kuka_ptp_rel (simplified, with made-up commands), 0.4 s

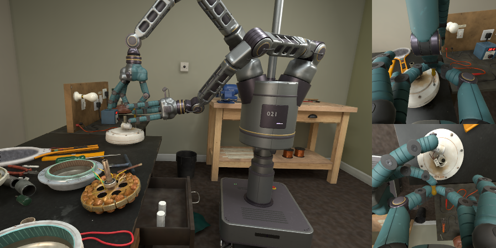R joints 35 29 -39 99 16 39 5, 307 -810 326, 0 -1 -100, 12 -99 1, 9, tips 0 -20 231, 37 127 231, 0 17 234, -37 127 231. L joints -45 100 24 81 -25 -51 57, 303 -794 294, 15 -98 -14, -99 -14 -8, 8, tips 0 17 230, 37 -127 231, 0 -19 234, -37 -127 231. Torso joints 156. Camera 1490 -345 496, -97 -13 -21, -14 99 4

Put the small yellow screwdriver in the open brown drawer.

R: PTP_REL {A1 -1.14, A2 0.66, A3 -1.86, A4 -0.16, A5 1.70, A6 0.50, A7 6.63}
R: GRIP(0.0)
R: SET_ring({ring_x 0.0, ring_y -1.3, ring_z 0.4})
L: PTP_REL {A1 3.32, A2 -0.20, A3 -0.27, A4 -2.93, A5 -15.83, A6 6.87, A7 9.82}
L: GRIP(0.0)
L: SET_index({index_x 0.0, index_y 1.4, index_z 0.5})
L: SET_ring({ring_x 0.0, ring_y 0.9, ring_z -0.4})
